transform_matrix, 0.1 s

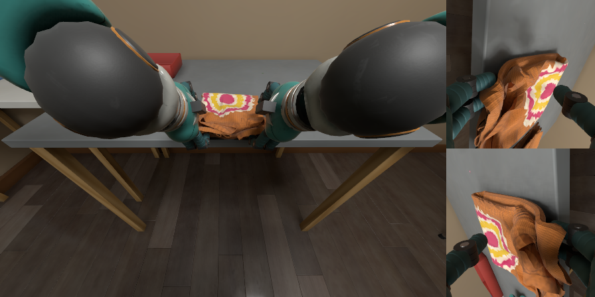R 475 -84 851, 76 12 -64, -65 14 -75, 64, tips 0 -44 146, 12 37 147, -12 38 147. L 474 57 852, 76 -10 -64, 64 16 75, 63, tips 0 44 145, 12 -34 146, -12 -40 147. Base. Head 0 45. Camera 189 0 1046, 71 0 -71, 0 -100 0
right matrix: 0.002 -0.652 0.758 0.475 -0.983 0.138 0.122 -0.084 -0.184 -0.745 -0.641 0.851; gripper: 0.064; thumb: 0.000 -0.044 0.146; index: 0.012 0.037 0.147; middle: -0.012 0.038 0.147
left matrix: -0.025 0.644 0.765 0.474 0.981 0.162 -0.104 0.057 -0.191 0.748 -0.636 0.852; gripper: 0.063; thumb: 0.000 0.044 0.145; index: 0.012 -0.034 0.146; middle: -0.012 -0.040 0.147
base: 0.000 0.000 0.000
head: -0.001 0.786

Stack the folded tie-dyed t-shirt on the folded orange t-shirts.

right matrix: 0.003 -0.653 0.758 0.473 -0.983 0.137 0.122 -0.083 -0.183 -0.745 -0.641 0.850; gripper: 0.055; thumb: 0.000 -0.039 0.146; index: 0.012 0.032 0.147; middle: -0.012 0.033 0.147
left matrix: -0.025 0.644 0.765 0.472 0.981 0.162 -0.104 0.056 -0.191 0.748 -0.636 0.852; gripper: 0.054; thumb: 0.000 0.038 0.145; index: 0.012 -0.029 0.146; middle: -0.012 -0.035 0.147
